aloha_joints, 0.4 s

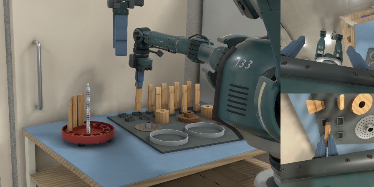R joints 114 89 -105 42 -99 91 105, 268 -793 151, 4 -10 -99, -46 88 -11, 6. L joints 151 25 -120 87 -38 97 -130, 397 125 415, 0 0 -100, 0 -100 0, 110. Torso joints 397. Base. Camera 439 963 508, -10 -97 -22, -100 10 2
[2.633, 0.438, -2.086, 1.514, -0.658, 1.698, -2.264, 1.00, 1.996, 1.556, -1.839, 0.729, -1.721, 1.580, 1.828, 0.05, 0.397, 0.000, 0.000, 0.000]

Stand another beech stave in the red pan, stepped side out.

[2.631, 0.437, -2.086, 1.512, -0.658, 1.697, -2.265, 1.00, 1.975, 1.560, -1.791, 0.885, -1.697, 1.719, 1.341, 0.00, 0.397, 0.000, 0.000, 0.000]
